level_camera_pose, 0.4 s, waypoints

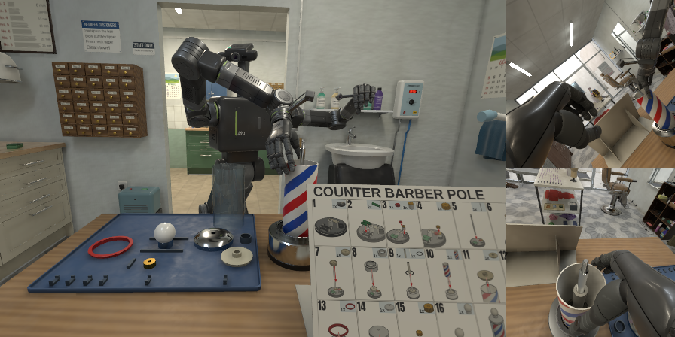R 122 133 661, 40 89 -22, -46 -1 -89, 96, tips 15 -13 123, 21 106 124, 4 106 126, -13 107 121, -28 104 102. L 388 -29 938, -24 71 -66, 36 69 62, 16, tips 15 -31 124, 21 -62 125, 4 -62 126, -12 -62 122, -28 -65 109. Base. Camera 397, 0 22 98, 100 -2 0
R531533415540589478454499411096t500500500i500500500m500500500r500500500l500500500 L597493485476571434536569562016t500500500i500500500m500500500r500500500l500500500 B500500500

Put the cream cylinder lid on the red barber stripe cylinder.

R524529419540589478454499411096 L597493485476572434536569563016
